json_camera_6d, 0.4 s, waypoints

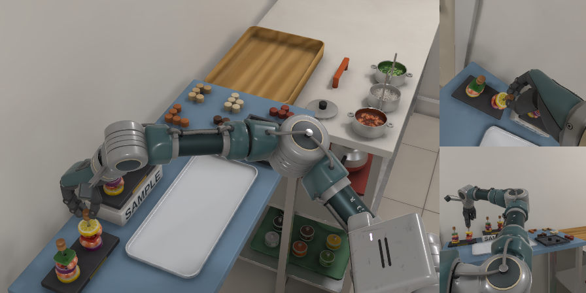R -264 127 1142, -1 76 65, -91 -28 31, 10, tips 15 33 125, 23 58 125, 7 59 125, -10 40 61, -21 39 55. Base. Camera 957, 0 -76 -65
{"arm": {"position": [-0.264, 0.127, 1.142], "rotation": [-0.417, 0.590, -0.692, -0.909, -0.278, 0.311], "gripper": 0.010, "thumb": [0.015, 0.033, 0.125], "index": [0.023, 0.058, 0.125], "middle": [0.007, 0.059, 0.125], "ring": [-0.010, 0.040, 0.061], "little": [-0.021, 0.039, 0.055]}, "base": [0.000, 0.000, 0.000]}

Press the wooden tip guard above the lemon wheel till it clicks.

{"arm": {"position": [-0.265, 0.125, 1.140], "rotation": [-0.417, 0.588, -0.692, -0.909, -0.281, 0.309], "gripper": 0.000, "thumb": [0.015, 0.040, 0.123], "index": [0.023, 0.056, 0.124], "middle": [0.006, 0.056, 0.124], "ring": [-0.010, 0.042, 0.057], "little": [-0.021, 0.040, 0.052]}, "base": [0.000, 0.000, 0.000]}
